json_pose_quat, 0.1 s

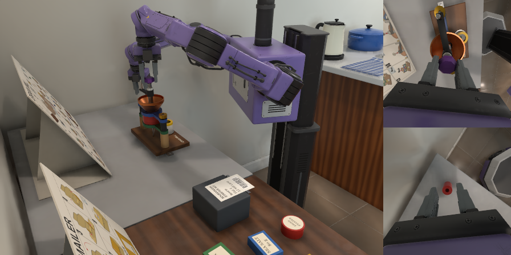R 508 -394 73, -7 -16 -99, -93 38 0, 40. L 473 -8 257, 0 0 -100, -100 -2 0, 36. Base. Camera 489 1142 613, -13 -89 -44, -99 16 -2
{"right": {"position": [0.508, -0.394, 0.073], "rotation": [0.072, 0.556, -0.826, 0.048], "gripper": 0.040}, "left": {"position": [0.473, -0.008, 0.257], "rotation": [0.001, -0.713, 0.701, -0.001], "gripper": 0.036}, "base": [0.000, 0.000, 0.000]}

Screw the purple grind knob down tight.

{"right": {"position": [0.508, -0.395, 0.074]}, "left": {"position": [0.472, -0.009, 0.258], "rotation": [0.000, -0.713, 0.701, -0.001], "gripper": 0.049}}
